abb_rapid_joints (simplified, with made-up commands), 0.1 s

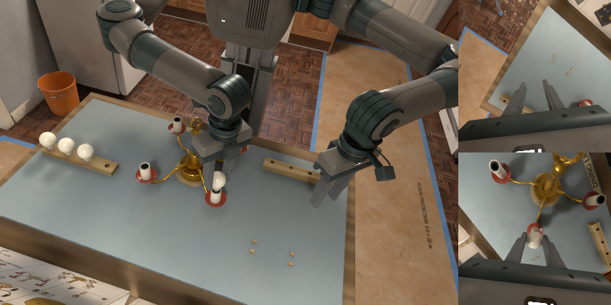R joints 87 0 -89 70 -94 90 19, 650 103 141, 1 -1 -100, -78 62 -1, 42. L joints 90 54 -89 96 -90 91 -93, 626 363 170, 0 0 -100, 69 -72 0, 44. Torso joints 790. Base. Camera 1111 212 757, -67 -13 -73, -30 95 10
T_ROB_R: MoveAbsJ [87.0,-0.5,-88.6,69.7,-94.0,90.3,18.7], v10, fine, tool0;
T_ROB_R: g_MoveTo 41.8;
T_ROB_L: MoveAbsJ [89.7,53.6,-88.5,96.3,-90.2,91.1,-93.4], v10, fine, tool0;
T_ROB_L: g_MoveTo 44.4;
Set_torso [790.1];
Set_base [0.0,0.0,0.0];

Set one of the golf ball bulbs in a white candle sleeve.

T_ROB_R: MoveAbsJ [86.8,-0.4,-88.6,69.7,-94.0,90.1,18.6], v10, fine, tool0;
T_ROB_R: g_MoveTo 61.0;
Set_base [0.1,0.0,0.0];
